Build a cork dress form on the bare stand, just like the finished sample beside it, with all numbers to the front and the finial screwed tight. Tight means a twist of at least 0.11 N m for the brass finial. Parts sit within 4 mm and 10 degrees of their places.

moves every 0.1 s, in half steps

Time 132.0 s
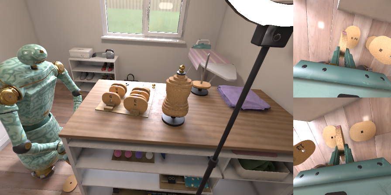C532 R342806461518598512487514402015e313698410 L346804517513598484487486402015e333698577

R503540499e502546492 L503540499e504546506
R502532501499500497500e501544489 L503534499e505544509
R503524499e500538487 L504524500499500497500e503538512
R504516500e500526491 L504514500e500526509
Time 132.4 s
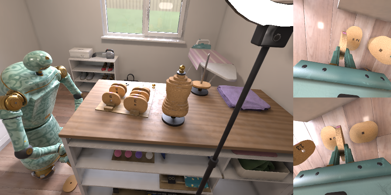C532 R343813461519598511487514402015e313707407 L347811517514598484487486402015e334708579

R504506500501500498500 L503506499
hold
L500500500
hold
hold
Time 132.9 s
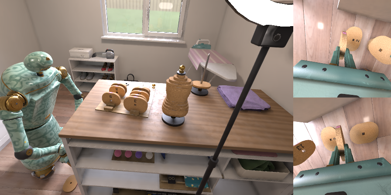C532 R344813461519597511487514402015e313708407 L348811517514598484487485402015e334709579

R499520506 L497520497
R500540513 L499540493501500498500
R501550518 L497548492
R501550518 L497548492
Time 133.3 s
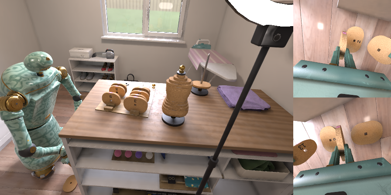C532 R344820464519597512487514402015e314711415 L347818516515598484487486402015e333711573

R500546513 L498544495
R500540509499502502500 L499536497
R498534504 L498530499
R499526502 L498526499
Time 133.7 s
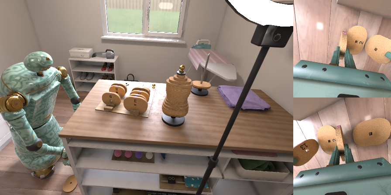C532 R344829466519598511486514402015e316713427 L347827515515597484487486402015e332713563

R500514500
L499506502
L499506502500498500500
hold
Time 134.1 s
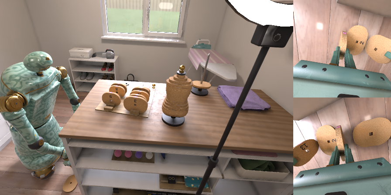C532 R344830466519598511486514402015e317713430 L347828515516597484487486402015e331713562

hold
R499506506 L501506494
R500506513 L500506487
R502506519 L498506481
